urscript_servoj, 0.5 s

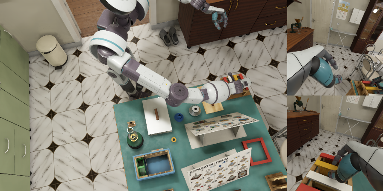R joints 86 15 -101 53 111 -30 -1, 874 79 108, -14 32 -94, 85 52 5, 4, tips 30 37 154, 30 79 155, 8 43 95. L joints 14 70 -5 130 34 -61 107, 621 372 341, 50 -49 -71, -71 -70 -2, 6, tips 29 -36 154, 30 -81 155, 7 -43 95. Torso joints 558. Base. Camera 538 -828 1661, -19 35 -92, 94 33 -7
servoj([1.5086, 0.2650, -1.7668, 0.9217, 1.9293, -0.5199, -0.0122]) # right
rq_move(247) # right
set_thumb([0.030, 0.037, 0.154]) # right
set_index([0.030, 0.079, 0.155]) # right
set_middle([0.008, 0.043, 0.095]) # right
servoj([0.2386, 1.2291, -0.0945, 2.2674, 0.5990, -1.0607, 1.8601]) # left
rq_move(243) # left
set_thumb([0.029, -0.036, 0.154]) # left
set_index([0.030, -0.081, 0.155]) # left
set_middle([0.007, -0.043, 0.095]) # left
set_torso([0.558])
set_base([0.000, 0.000, 0.0000])

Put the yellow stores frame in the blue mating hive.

servoj([1.5099, 0.2655, -1.7697, 0.9244, 1.9264, -0.5175, -0.0073]) # right
rq_move(255) # right
set_thumb([0.032, 0.049, 0.153]) # right
set_index([0.030, 0.070, 0.155]) # right
set_thumb([0.030, -0.036, 0.154]) # left
set_middle([0.007, -0.043, 0.096]) # left
set_base([0.000, 0.000, -0.0001])
